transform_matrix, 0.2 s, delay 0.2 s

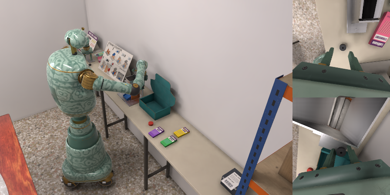R 525 -164 136, 0 1 -100, 81 59 0, 37. L 381 657 72, 1 -1 -100, 96 -27 1, 47. Base. Camera -442 -1697 1344, 44 68 -59, 84 -55 0
right matrix: -0.591 0.807 -0.001 0.525 0.807 0.591 0.006 -0.164 0.005 0.003 -1.000 0.136; gripper: 0.037
left matrix: 0.270 0.963 0.012 0.381 0.963 -0.270 -0.009 0.657 -0.005 0.014 -1.000 0.072; gripper: 0.047
base: 0.000 0.000 0.000

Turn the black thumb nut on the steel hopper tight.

right matrix: -0.603 0.798 0.002 0.524 0.798 0.603 0.004 -0.164 0.003 0.004 -1.000 0.136; gripper: 0.014
left matrix: 0.270 0.963 0.013 0.382 0.963 -0.270 -0.009 0.657 -0.005 0.014 -1.000 0.072
base: 0.000 0.000 0.001
